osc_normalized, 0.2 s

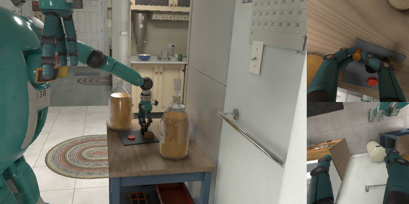R 297 -367 1154, 0 -1 -100, 0 100 -1, 126, tips 0 -75 146, 12 74 147, -12 74 147. L 499 535 685, 1 0 -100, 52 -85 0, 11, tips 0 14 146, 12 -13 147, -12 -14 147. Base. Camera 440 -906 1238, 7 96 -28, 100 -6 3

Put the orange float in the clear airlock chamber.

[0.000, 0.000, 0.000, 0.000, 0.000, 0.000, -1.00, 0.000, 0.000, 0.000, 0.000, 0.000, 0.000, 0.000, 0.000, 0.000, 0.004, -0.009, 0.110, 0.000, 0.000, 0.000, 1.00, 0.000, 0.000, 0.000, 0.000, 0.007, -0.002, 0.000, 0.000, 0.000, 0.000, 0.000, 0.000]
